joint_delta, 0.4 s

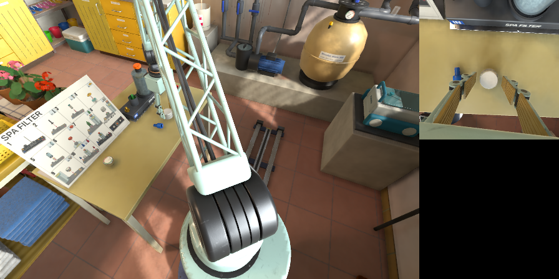R joints 45 51 107 1 22 -40, 564 -529 845, 0 0 -100, -10 -100 0, 77. Torso joints 199. Base. Camera 10 140 1623, 25 -57 -78, -92 -40 0

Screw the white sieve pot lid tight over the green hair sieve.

R500504498500498500499 B500500500
